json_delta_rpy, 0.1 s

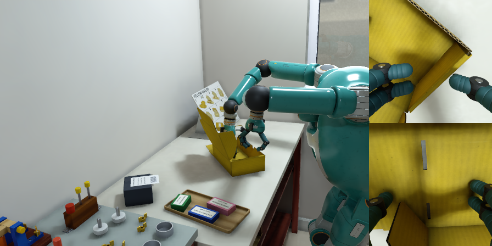R 508 -200 20, 9 6 -99, -43 90 1, 98, tips 0 -58 146, 12 58 147, -12 57 147. L 384 -31 103, 12 2 -99, -86 51 -9, 40, tips 0 30 130, 12 -28 131, -12 -27 131. Base. Camera 394 1382 693, 20 -93 -30, -98 -18 -7

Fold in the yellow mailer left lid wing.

{"right": {"position": {"x": 0.0, "y": -0.3, "z": 0.6}, "grip": 0.66}, "left": {"position": {"x": -1.4, "y": 3.6, "z": -2.1}, "rotation": {"roll": 0.5, "pitch": 0.4, "yaw": -5.2}, "grip": 0.33, "thumb": {"thumb_x": 0.0, "thumb_y": 4.1, "thumb_z": 1.6}, "middle": {"middle_x": 0.0, "middle_y": 1.1, "middle_z": -0.6}}}
